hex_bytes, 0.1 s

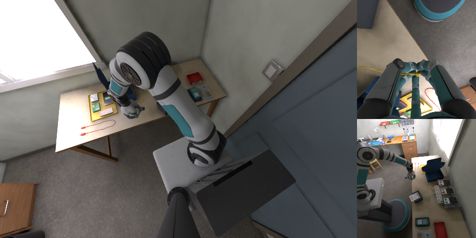R -299 731 415, 7 100 3, -93 7 -36, 15, tips 0 -12 145, 10 -4 144, 9 9 145, -15 16 145, -9 -2 144. Base. Camera 1692, 0 89 46, 100 0 0

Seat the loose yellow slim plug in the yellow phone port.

79F7F97D57B58118E1FF9800800800800800800800800800800800800800800800800800800
